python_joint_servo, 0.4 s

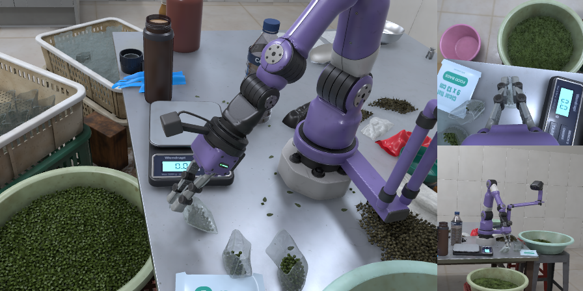R joints -21 3 141 7 3 -170, 303 87 73, 54 9 -84, 16 -99 0, 6. Camera 399 491 511, -28 -74 -62, -96 28 10
arm.servo_j([-0.373, 0.057, 2.468, 0.114, 0.048, -2.968])
arm.gripper.move(0.006)

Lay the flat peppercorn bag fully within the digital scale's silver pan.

arm.servo_j([-0.334, -0.090, 2.468, 0.110, 0.193, -2.970])
arm.gripper.move(0.003)
